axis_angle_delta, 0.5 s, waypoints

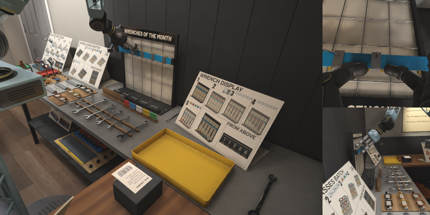R 780 -19 1158, 76 -10 -64, 13 99 0, 31, tips 0 -29 158, 30 113 166, 0 26 160, -30 116 165. Camera -171 -827 1437, 75 46 -48, 53 -84 3

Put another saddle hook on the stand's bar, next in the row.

position: -0.3 0.0 0.0; gripper: 3.0; thumb: 0.0 0.2 0.0; index: 0.0 1.3 -1.0; middle: 0.0 0.0 0.0; ring: 0.0 0.7 -0.6
